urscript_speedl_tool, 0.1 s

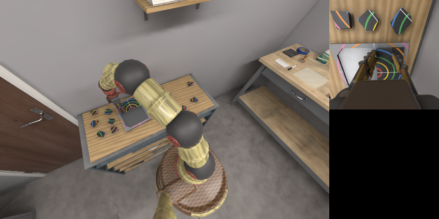R -342 813 493, 0 100 0, -54 1 84, 52. Base. Camera 869, 0 86 51, 100 -1 0

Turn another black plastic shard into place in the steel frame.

speedl(in_tool([-0.002, 0.002, 0.005, -0.02, -0.03, 0.00]), a=5)
rq_move(165)
set_base([0.000, 0.000, 0.00])
